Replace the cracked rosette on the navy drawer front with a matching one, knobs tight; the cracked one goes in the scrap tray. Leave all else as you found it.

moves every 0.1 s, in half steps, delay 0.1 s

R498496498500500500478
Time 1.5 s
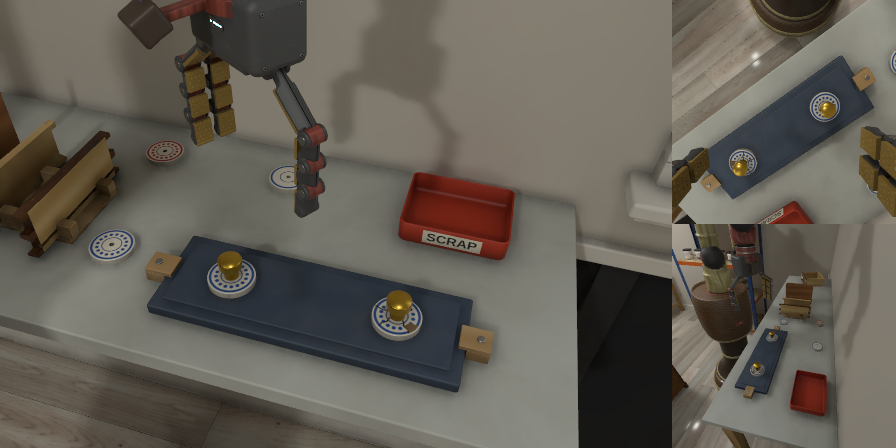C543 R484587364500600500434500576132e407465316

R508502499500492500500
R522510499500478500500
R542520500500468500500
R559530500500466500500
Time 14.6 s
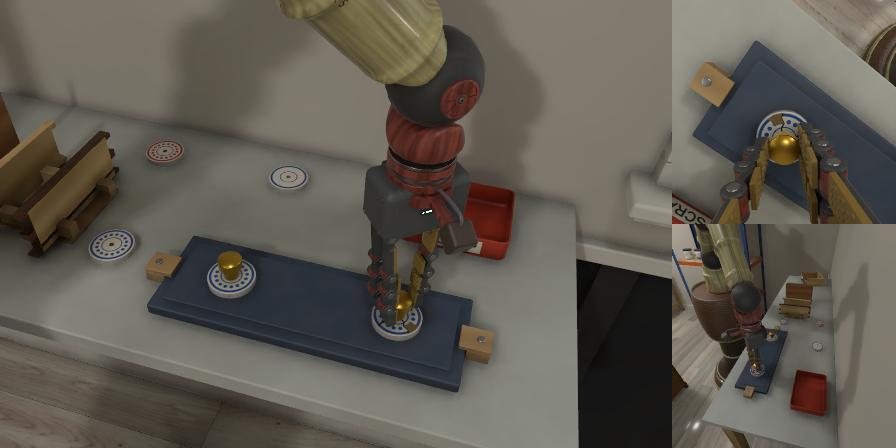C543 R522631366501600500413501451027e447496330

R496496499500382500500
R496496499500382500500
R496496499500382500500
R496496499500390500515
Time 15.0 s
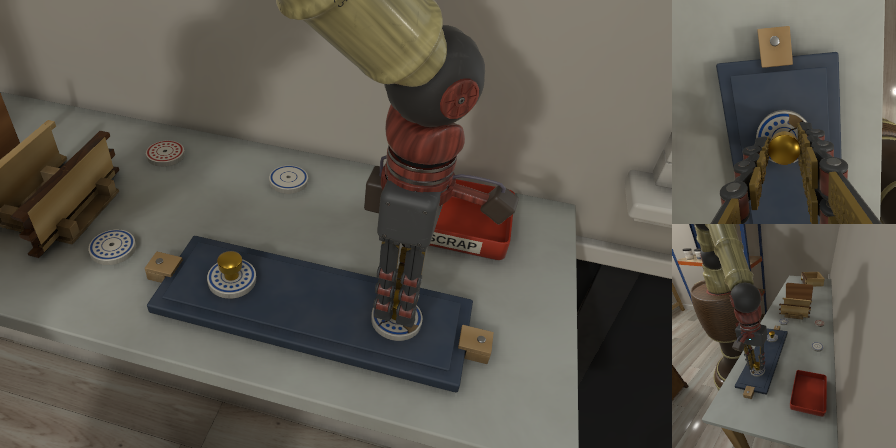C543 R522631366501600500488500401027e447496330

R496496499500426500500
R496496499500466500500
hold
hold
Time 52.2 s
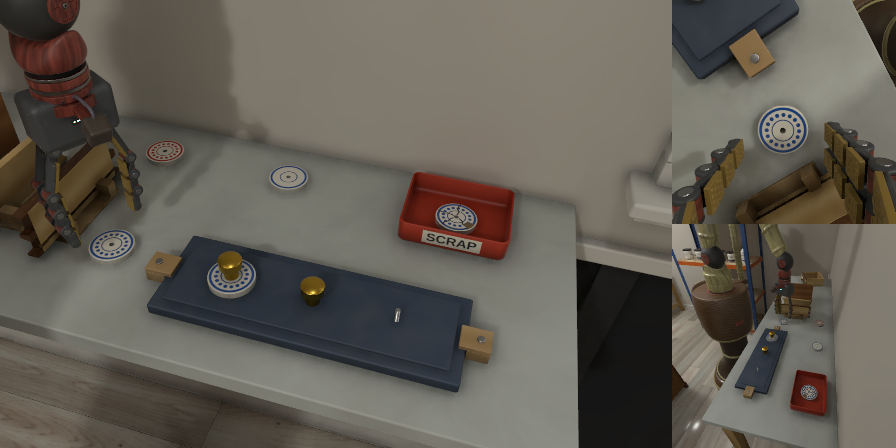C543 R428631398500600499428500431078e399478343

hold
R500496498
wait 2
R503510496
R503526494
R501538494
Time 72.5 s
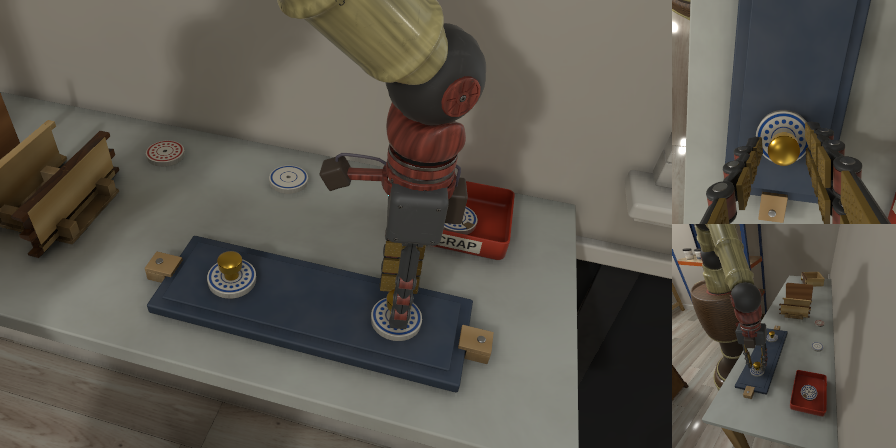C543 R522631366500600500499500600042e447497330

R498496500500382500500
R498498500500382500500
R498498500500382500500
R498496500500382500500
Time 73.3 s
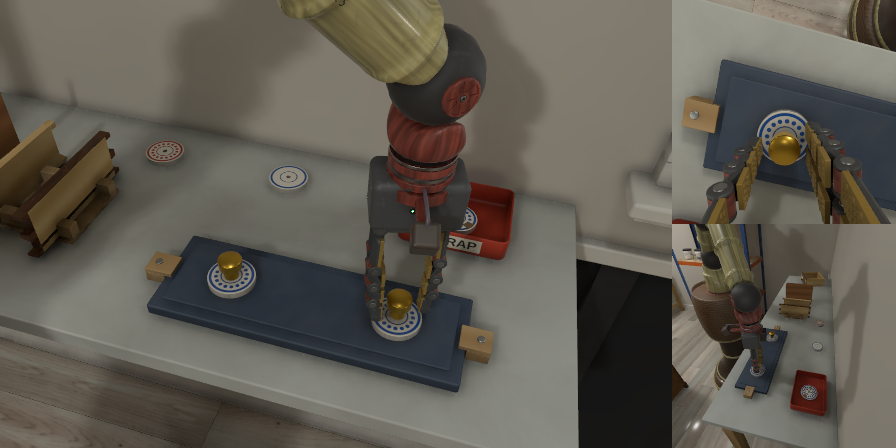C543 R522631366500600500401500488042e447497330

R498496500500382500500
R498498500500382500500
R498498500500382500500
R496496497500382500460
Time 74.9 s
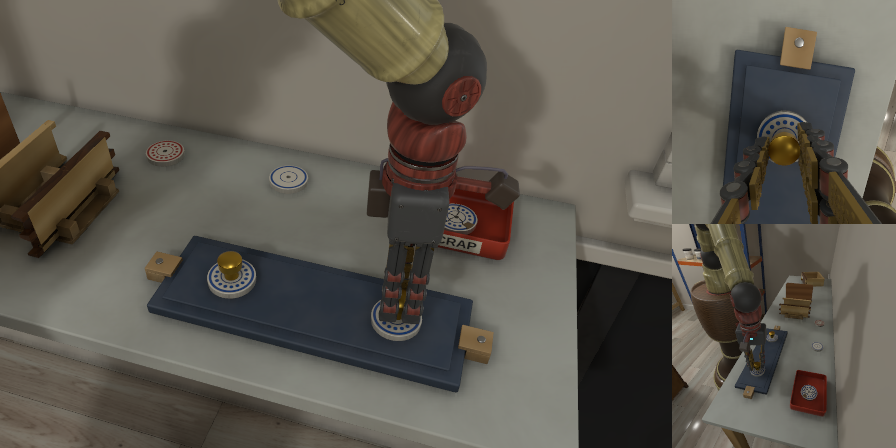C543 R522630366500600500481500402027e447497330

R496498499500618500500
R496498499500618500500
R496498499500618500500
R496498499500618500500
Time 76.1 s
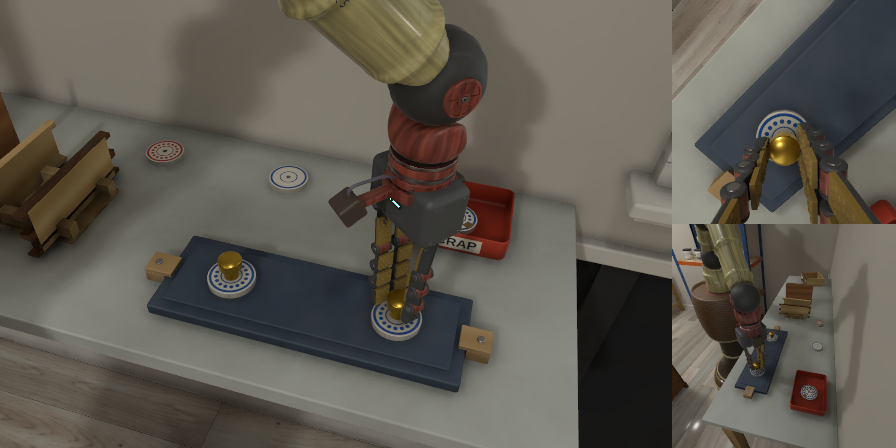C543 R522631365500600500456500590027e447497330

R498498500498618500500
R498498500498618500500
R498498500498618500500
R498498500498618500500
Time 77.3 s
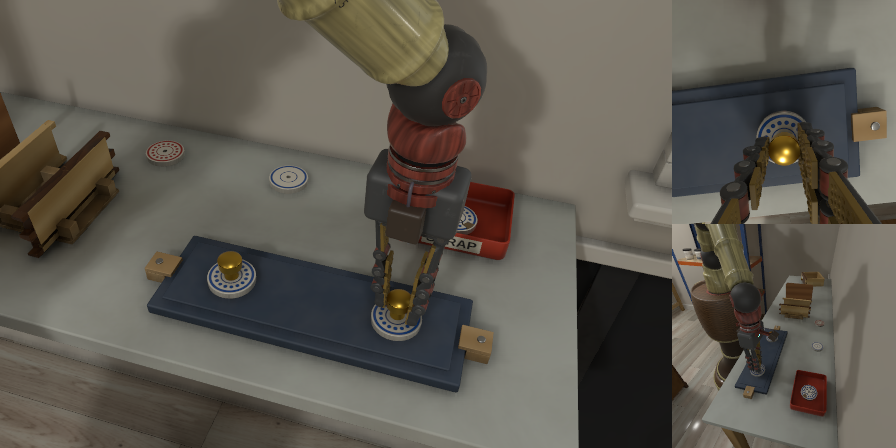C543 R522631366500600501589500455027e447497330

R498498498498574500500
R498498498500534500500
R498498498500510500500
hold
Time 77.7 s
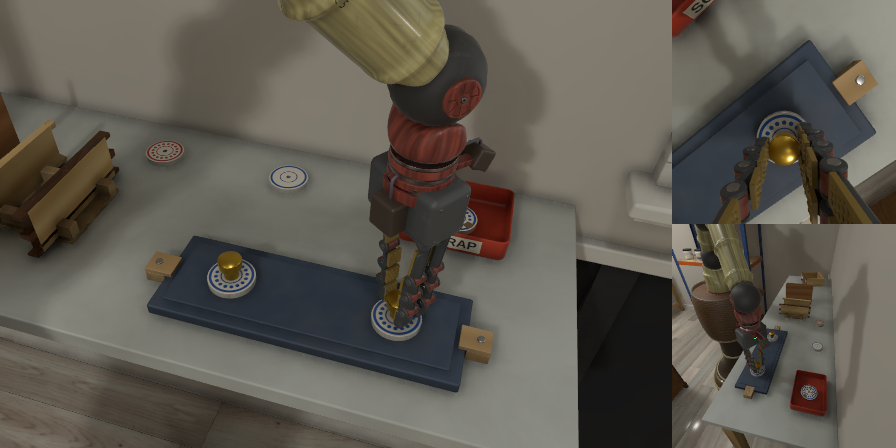C543 R522631365500600500561500420031e447497330

R498496500
hold
hold
hold
R498496500500454500500
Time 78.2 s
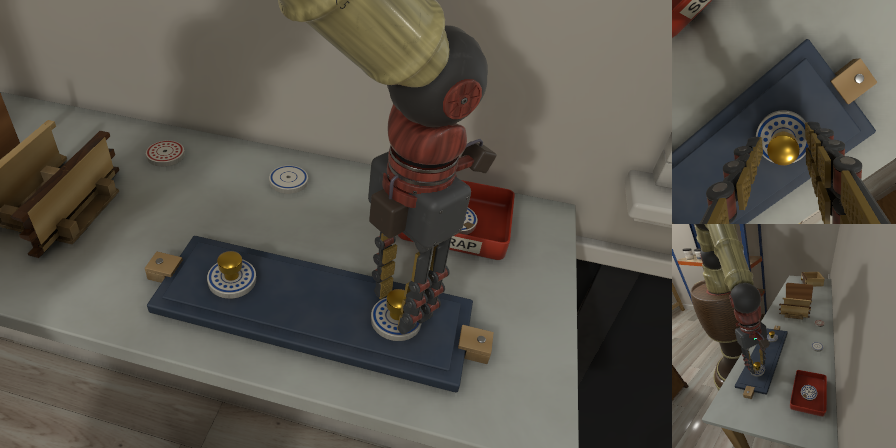C543 R522631365500600500561500421042e447497330

R498496500500408500500
R498496500500384500500
R498496500500382500500
R498496500500382500500
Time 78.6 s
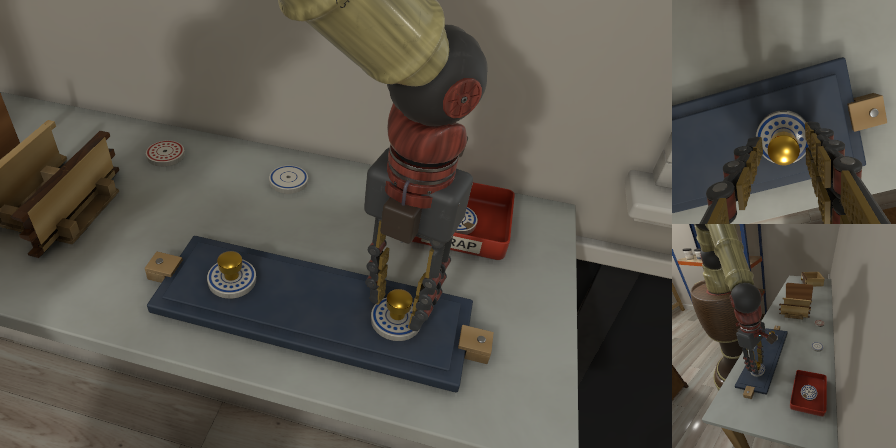C543 R522631366500600500596500470042e447497330

R496496499502382500500
R496496499502382500500
R498496498500382500500
R498498498500382500500
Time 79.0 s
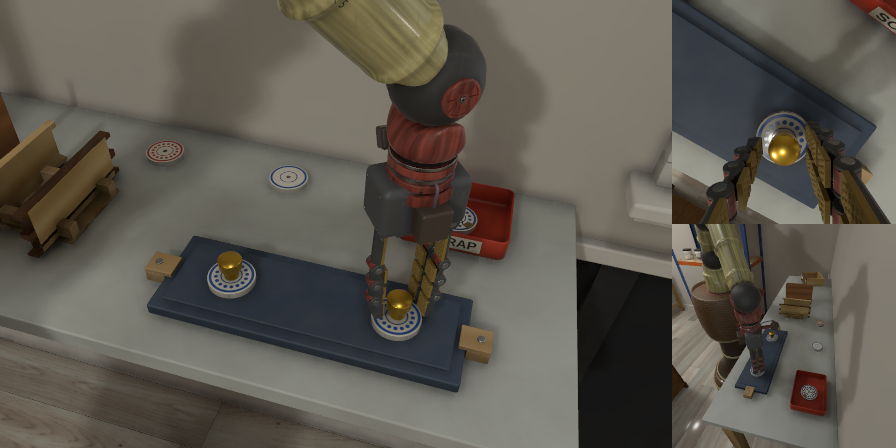C543 R522631366500600500586500551042e447497330

R498498500500382500500
R498496500500382500500
R498496500500382500500
R498496500500382500500
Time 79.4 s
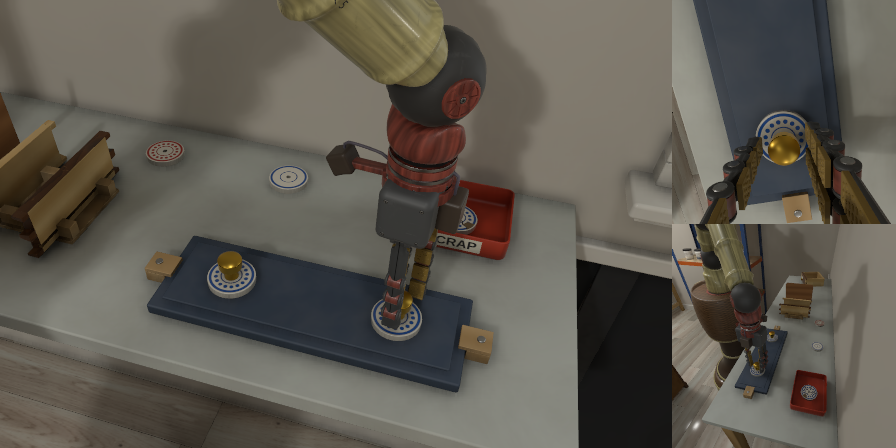C543 R522631366500600500530500595042e447497330

R498498500500382500500
R498496500500382500500
R498496500500382500500
R498496500500382500500
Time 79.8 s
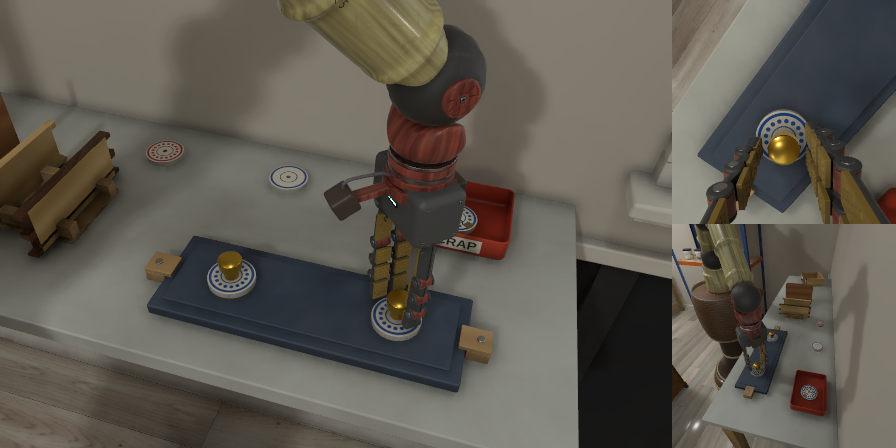C543 R522631366500600500449500586042e447497330

R496496499500382500500
R496498497500382500500
R498496498500382500500
R498496500500382500500
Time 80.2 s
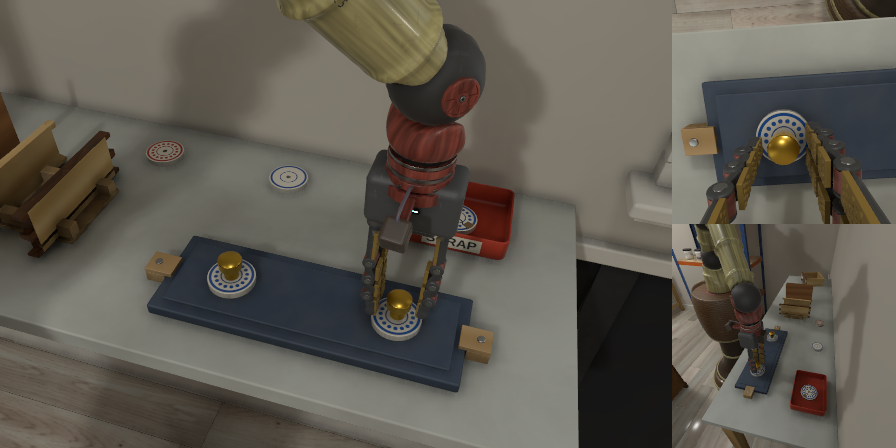C543 R522631366500600500402500520042e447497330

R498496500500382500500
R498498500500382500500
R498496500500382500500
R498496500500382500500
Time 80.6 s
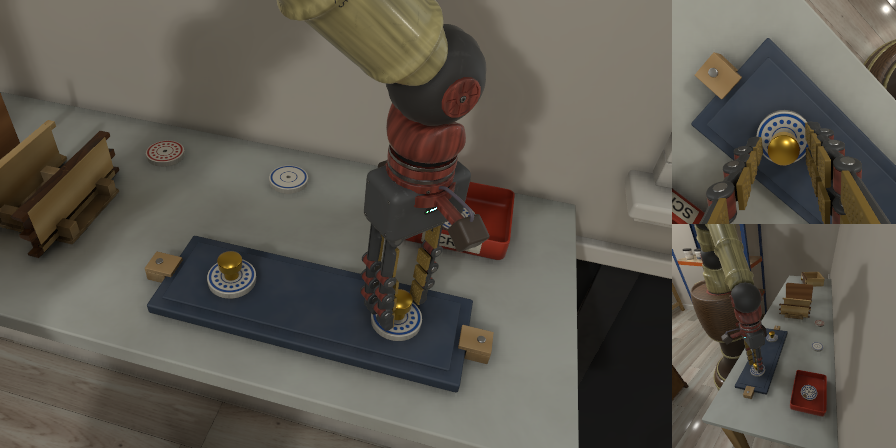C543 R522631366500600500420500441042e447497330

R498496500500382500460
R498498500500382500460
R496496499502390500460
R496496499502428500500
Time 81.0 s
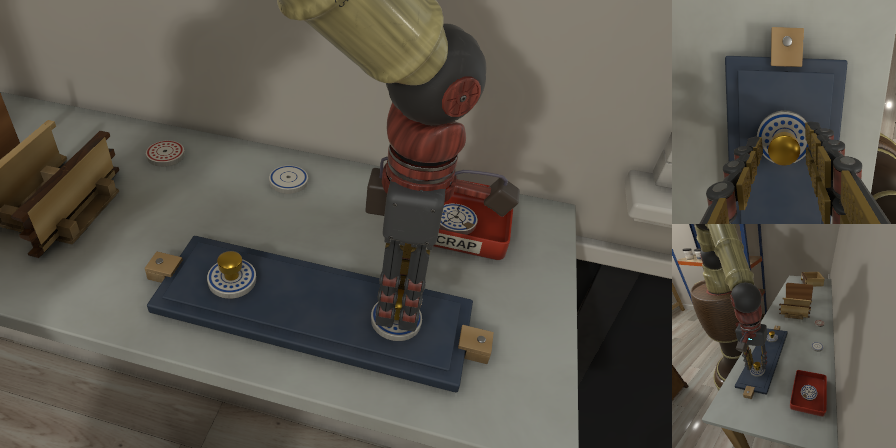C543 R522631366500600500500500400042e447497330

R498496498500472500500
R498498498500496500461
R498496500500500500500
hold
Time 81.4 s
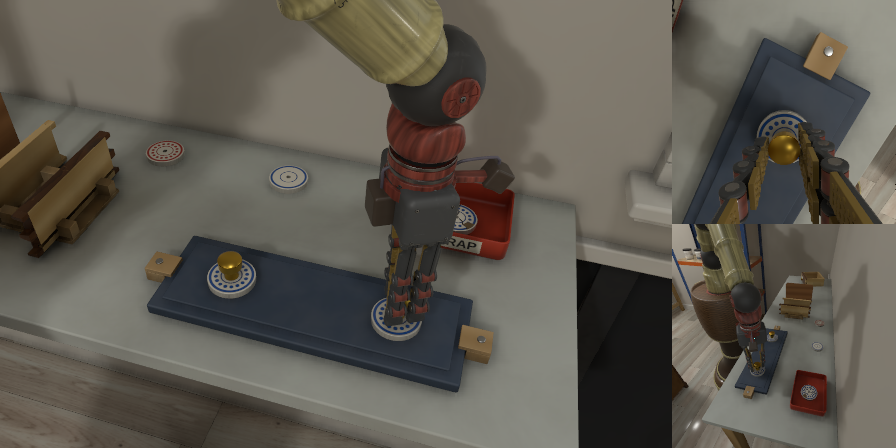C543 R522631366500600500522500402028e447497330

hold
hold
hold
hold
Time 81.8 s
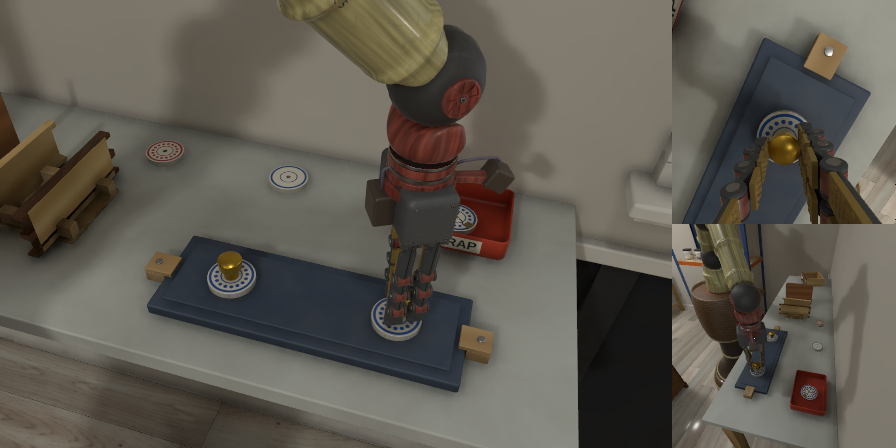C543 R522631366500600500522500402027e447497330

R498496500500546500500
R498496500500592500500
R498496500500616500500
R498496500500618500500
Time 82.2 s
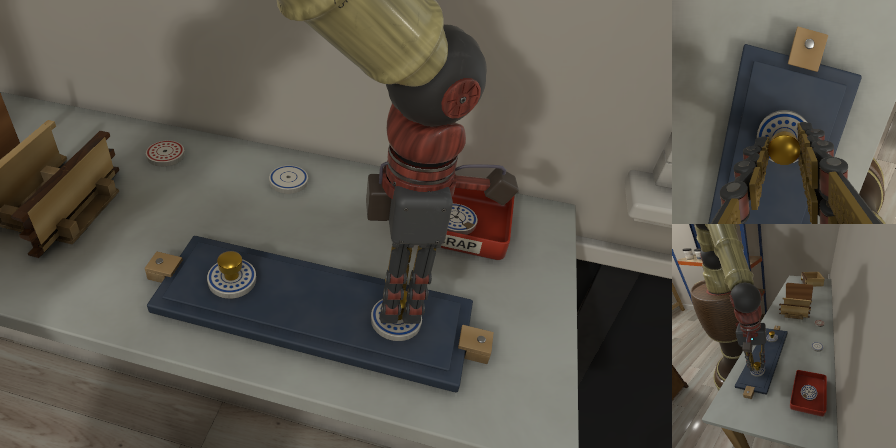C543 R522631366500600500492500400027e447497330

R498496498500618500500
R498496498498618500500
R498496498498618500500
R498496500500618500500
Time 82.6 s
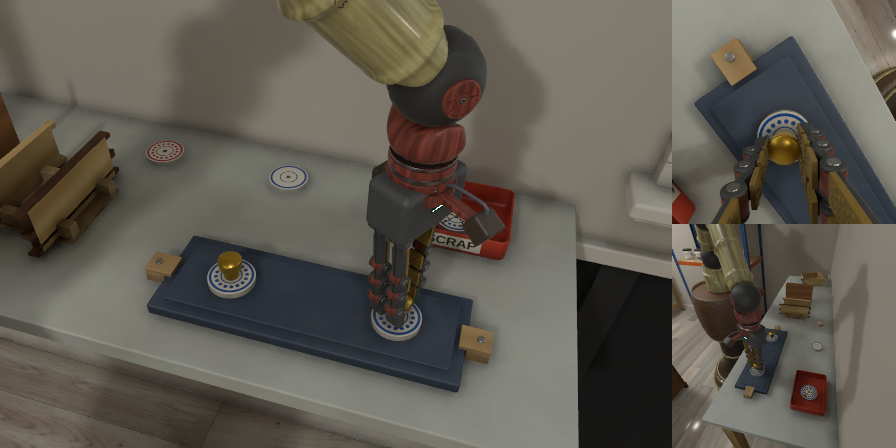C543 R522631366500600500415500448027e447497330

R498496500500618500500
R496496499500618500500
R496496499500618500500
R496496499500616500500
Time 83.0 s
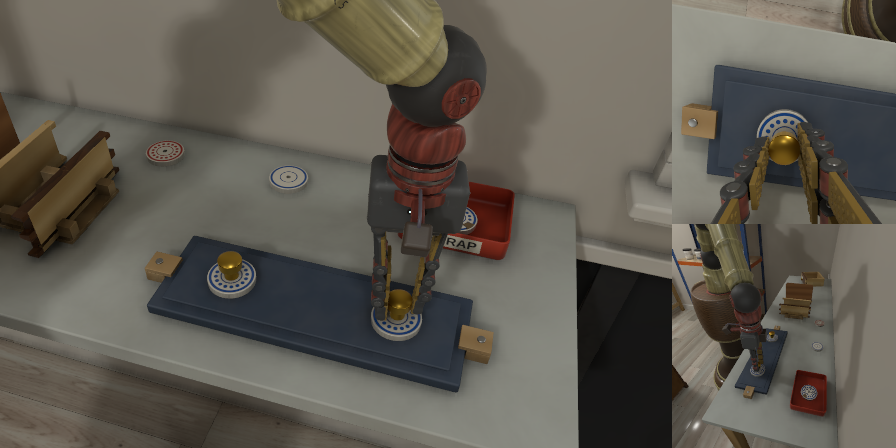C543 R522631366500600500404500528027e447497330

R496496499500616500500
R496496499500618500500
R496496499500618500500
R496496499500618500500
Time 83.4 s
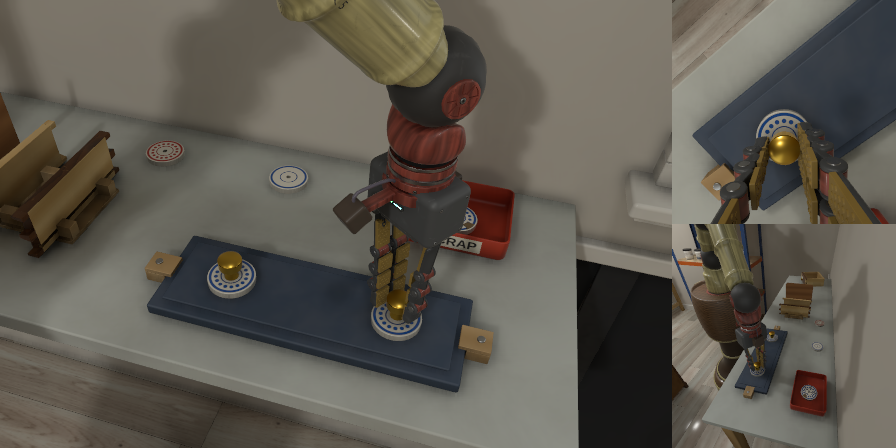C543 R522631366500600500447500585027e447497330

R496496499500618500500
R496496499500618500500
R498496500500618500500
R498496500500618500500
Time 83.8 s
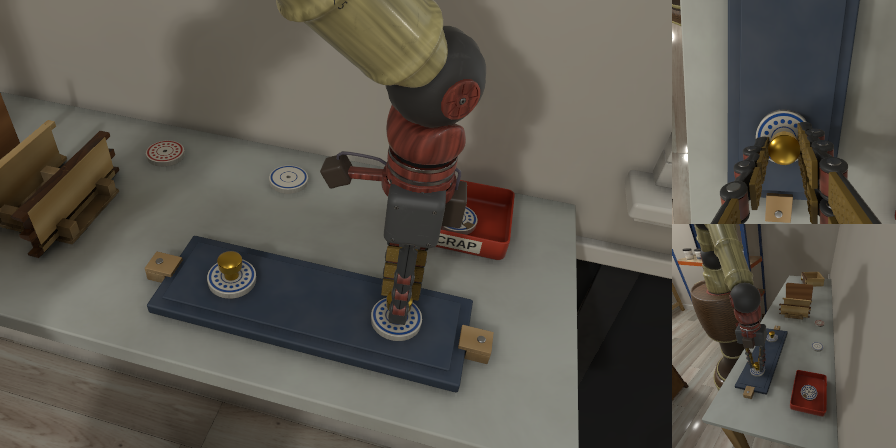C543 R522631365500600500537500593027e447497330

R498496500500618500500
R498496500500618500500
R498496500500618500500
R498496500500618500500
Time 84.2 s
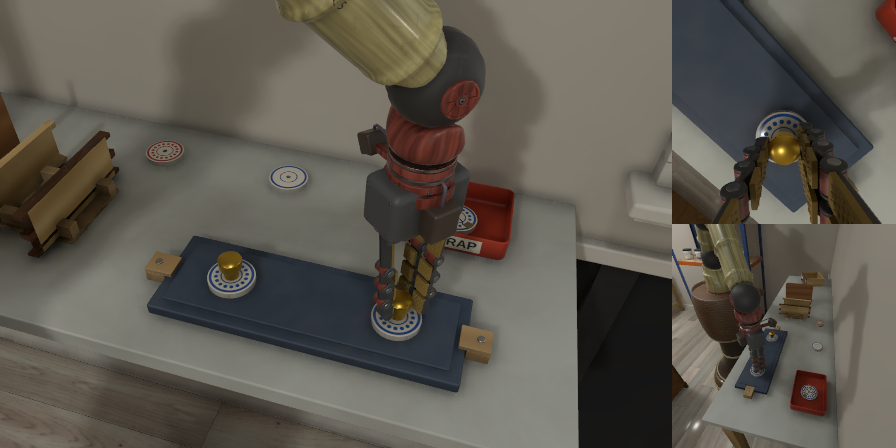C543 R522631365500600500594499535027e447497330

R498496500500618500500
R498496500500618500500
R498496500500616500500
R498496500500610500515
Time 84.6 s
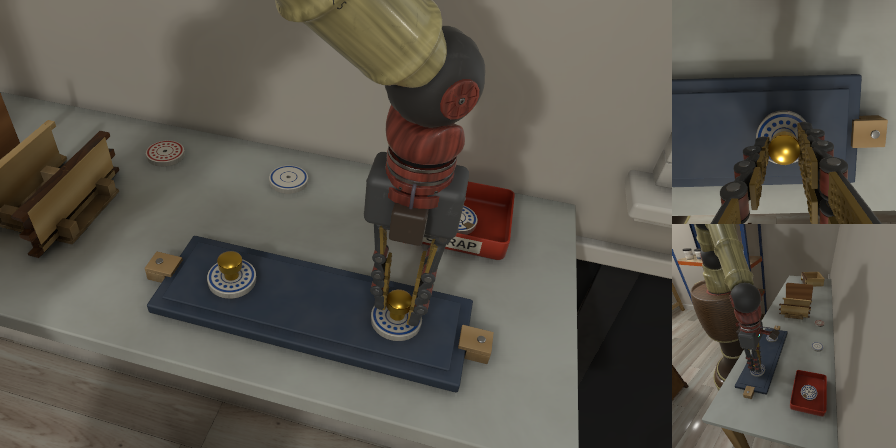C543 R522631366500600500589500455027e447497330

R498496500500574500500
R498496500500534500500
hold
R498496500500502500500
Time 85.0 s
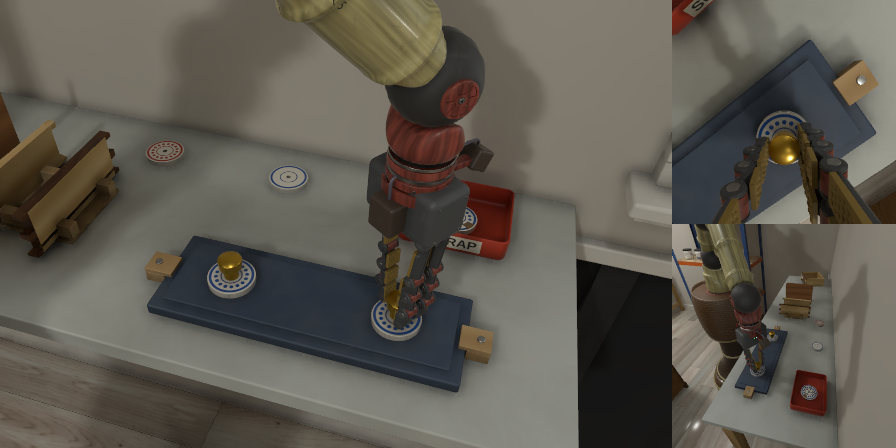C543 R522631366500600500561500421027e447497330

hold
hold
Re519498511
Re519498511
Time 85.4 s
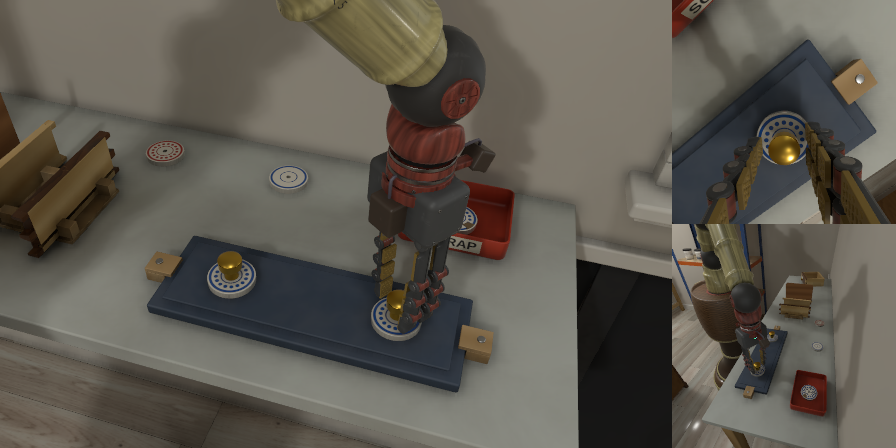C543 R522631366500600500561500420042e447497330

Re517500510
Re517500510
hold
R498496500500492500500
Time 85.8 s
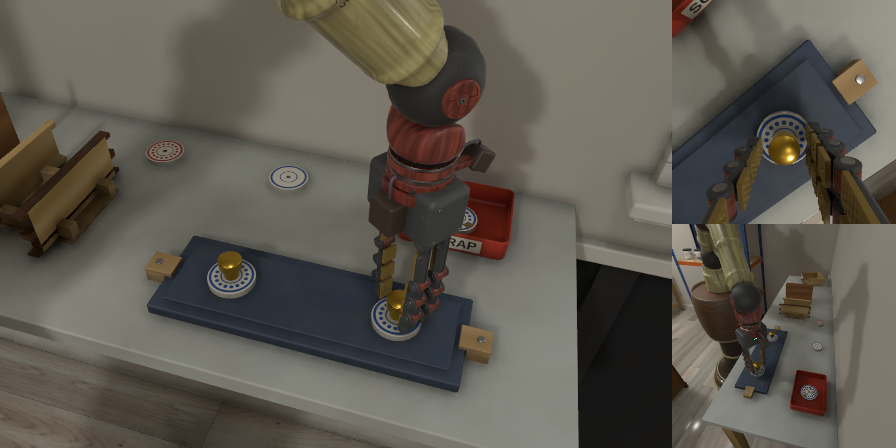C543 R522631366500600500561500421042e447497330

R498496500500454500500
R498496500500412500500
R498496500500388500500
R498496498500382500500
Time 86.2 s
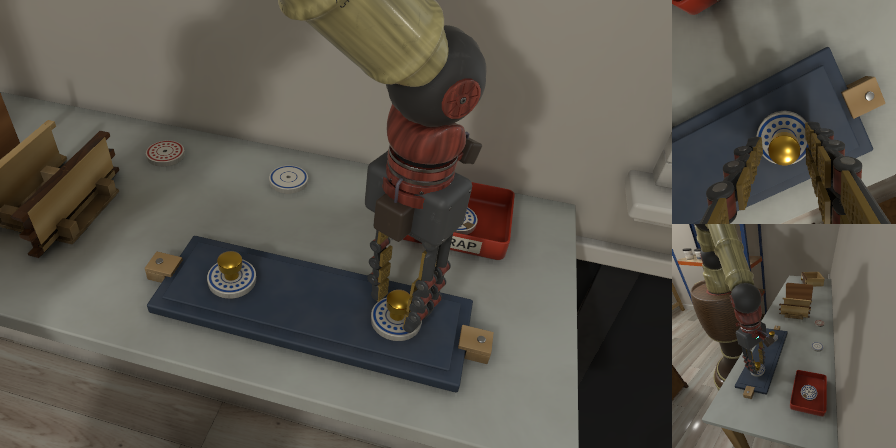C543 R522631366500600500582500443042e447497331

R498496498500382500500
R498496500500382500500
R498496500500382500500
R498496500500382500500
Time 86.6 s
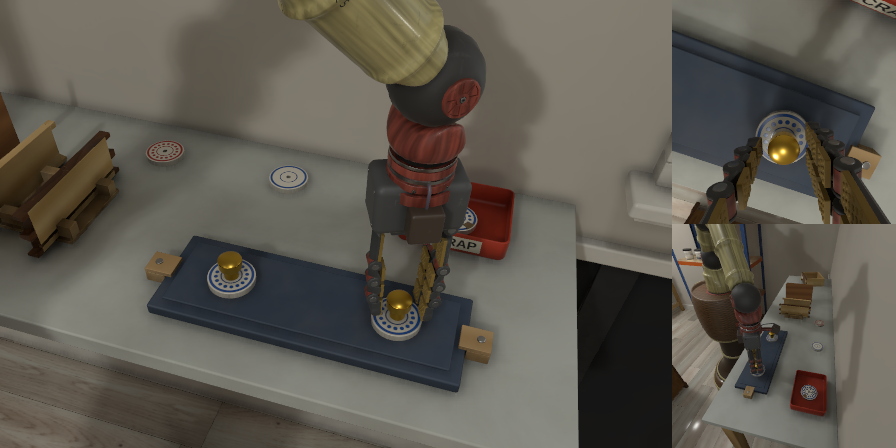C543 R522631366500600500595500532042e447497331

R496496497500382502500
R496498499500382502500
R498498500502382500500
R498496500502382500500
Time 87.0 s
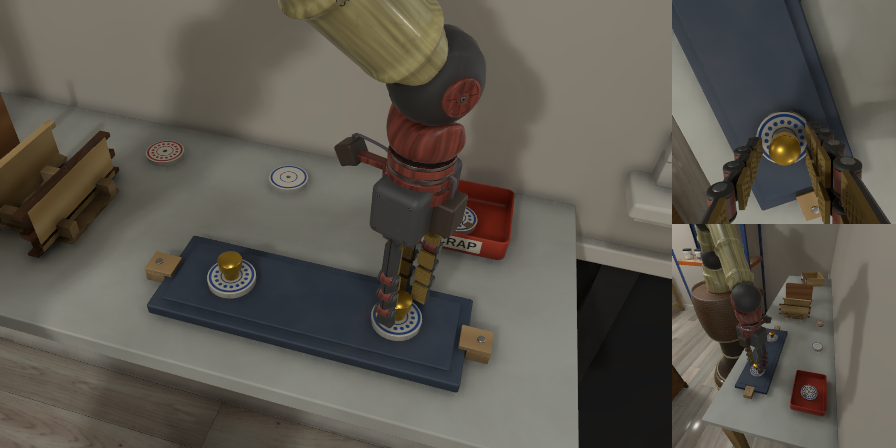C543 R522631366500600500549500587042e447497331

R498496498500382500500
R498496500500382500500
R498498500500382500500
R498496500500382500500
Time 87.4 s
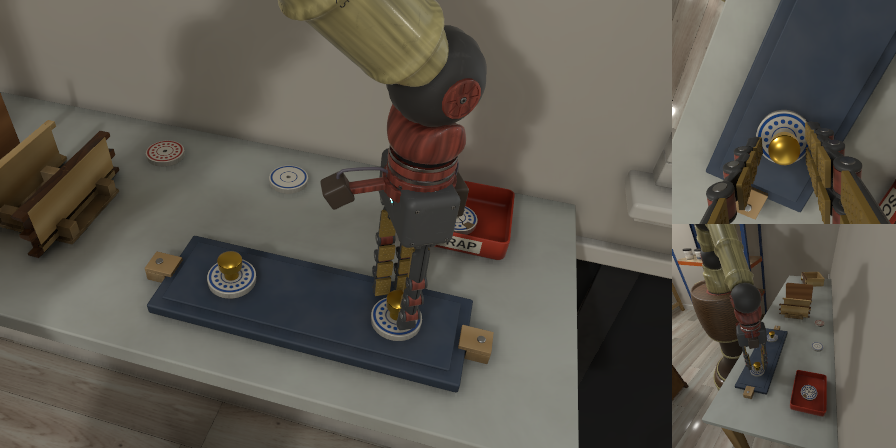C543 R522631366500600500468500595042e447497330

R498496500500382500500
R498496500500382500500
R498498500500382500500
R496498499500382500500
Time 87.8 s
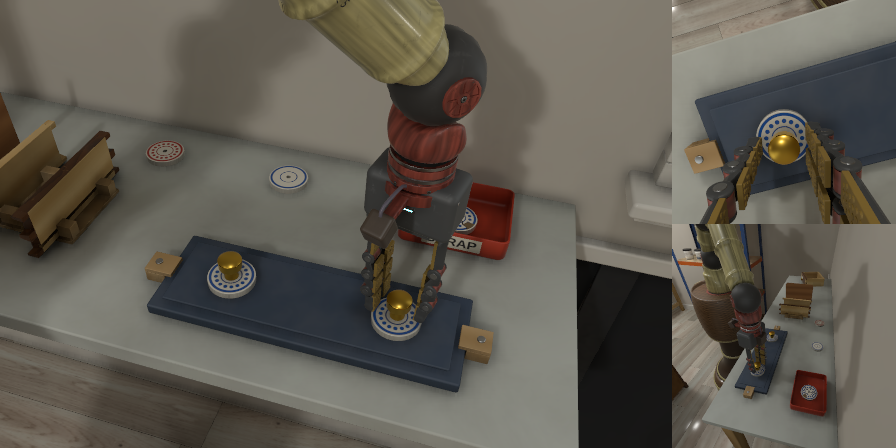C543 R522631366500600500405500530042e447497331

R496496499500382500500
R498496498500382500500
R498496498502382500500
R498496500502382500500
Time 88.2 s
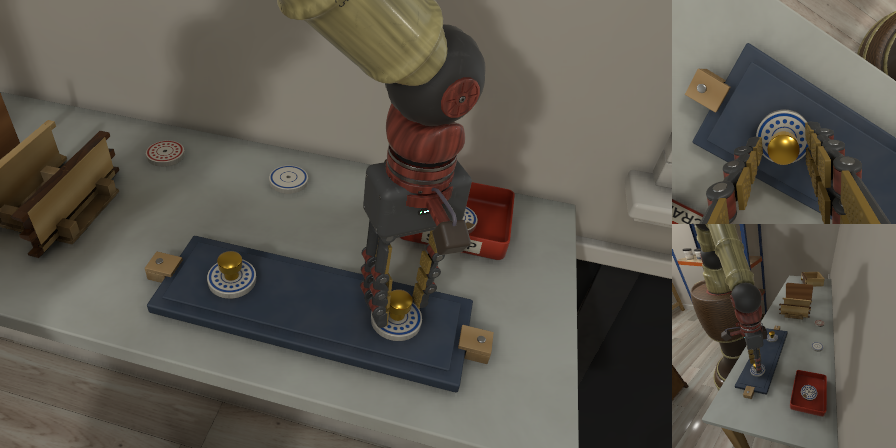C543 R522631366500600500409500458042e447497331

R498496500500382500500
R498496500500382500460
R496498499500382500460
R498498500500390500460
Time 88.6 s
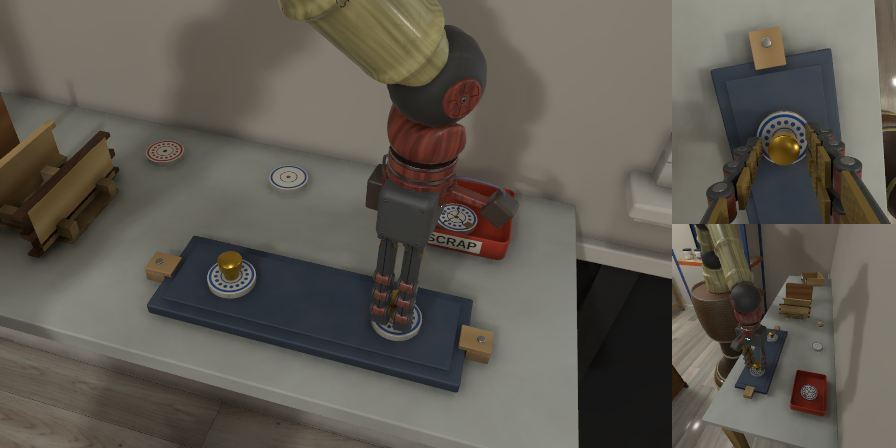C543 R522631366500600500470500405042e447497330

R498496500500428500500
hold
R496496497500496500463
hold
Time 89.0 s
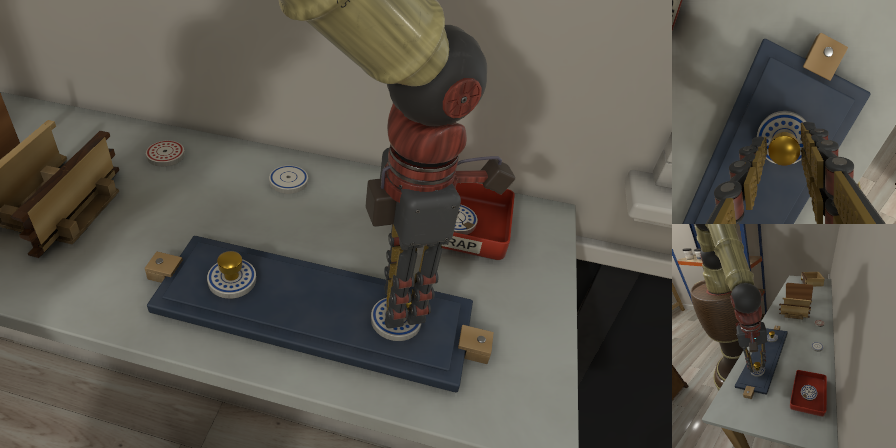C543 R522631366500600500522500402030e447497330

hold
hold
R496498497500546500500
R496498497500592500500
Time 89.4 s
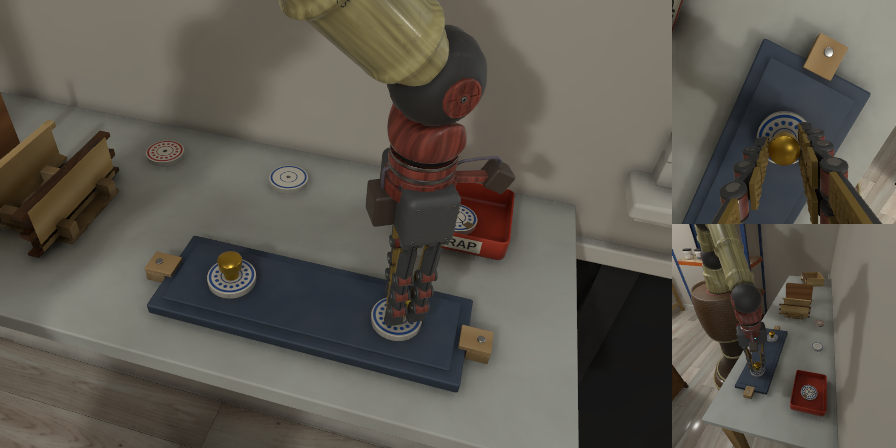C543 R522631366500600500520500402027e447497330

R496498499500618500500
R496498499500620500500
R496498499500620500500
R496498499500618500500
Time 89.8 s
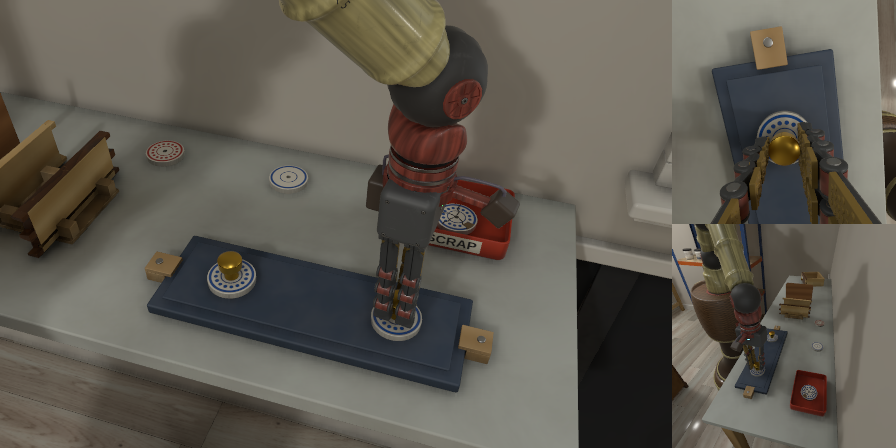C543 R522631366500600500443500418027e447497330

R496498499498618500500
R496498499498618500500
R496498499498616500500
R496498499500616500500
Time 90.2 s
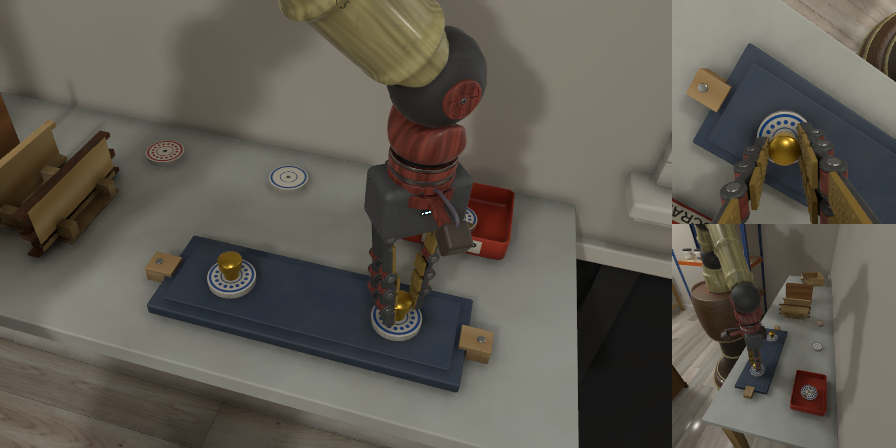C543 R522631365500600500401500487027e447497330

R498498500500618500500
R498498500500618500500
R498498500500618500500
R498498500500618500500
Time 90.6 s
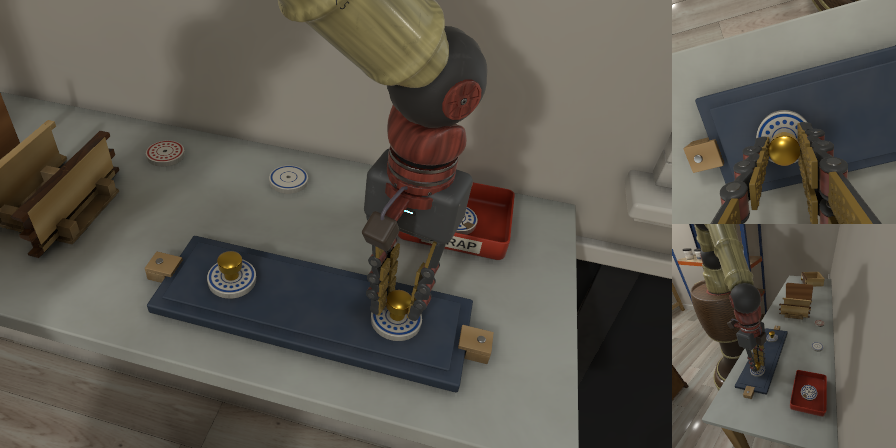C543 R522631365500600500417500556027e447497330

R498498500498618500500
R498498500498618500500
R498498500498618500500
R498498500498618500500
